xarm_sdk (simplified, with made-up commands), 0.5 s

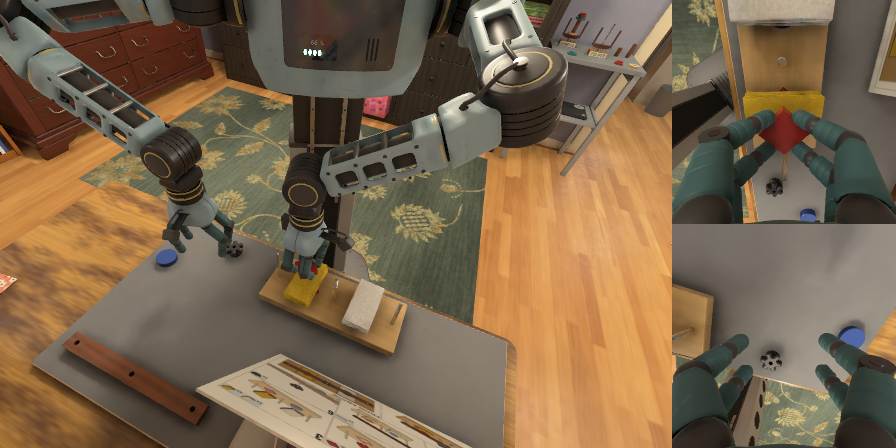R 278 -286 127, 0 1 -100, -16 -99 -1, 67, tips 19 -42 131, 19 42 131, -19 42 131, -19 -42 131. L 337 -74 123, 0 1 -100, 87 -49 -1, 16, tips 19 16 130, 19 -16 130, -19 -16 130, -19 16 130. Base. Camera 720 -85 651, -68 11 -72, 8 99 8
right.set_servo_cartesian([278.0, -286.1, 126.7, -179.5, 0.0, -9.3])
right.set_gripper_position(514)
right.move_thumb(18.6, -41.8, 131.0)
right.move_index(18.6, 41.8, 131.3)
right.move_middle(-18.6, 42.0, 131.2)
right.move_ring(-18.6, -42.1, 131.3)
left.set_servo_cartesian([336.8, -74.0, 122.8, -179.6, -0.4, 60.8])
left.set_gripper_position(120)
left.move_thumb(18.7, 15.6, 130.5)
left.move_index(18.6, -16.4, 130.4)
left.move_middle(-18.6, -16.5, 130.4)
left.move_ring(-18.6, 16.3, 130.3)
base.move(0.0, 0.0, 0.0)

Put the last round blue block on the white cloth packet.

right.set_servo_cartesian([237.0, -398.7, 75.8, -180.3, 0.0, -3.4])
right.set_gripper_position(517)
right.move_thumb(18.6, -42.0, 131.0)
right.move_index(18.6, 42.1, 131.3)
right.move_middle(-18.6, 42.4, 131.2)
right.move_ring(-18.6, -42.4, 131.3)
left.set_servo_cartesian([336.6, -74.0, 119.9, -179.8, -0.2, 60.8])
left.set_gripper_position(5)
left.move_thumb(18.1, 8.9, 128.0)
left.move_index(19.6, -5.5, 126.5)
left.move_middle(-17.6, -5.1, 126.3)
left.move_ring(-17.6, 5.4, 126.5)
base.move(0.1, 0.0, 0.0)
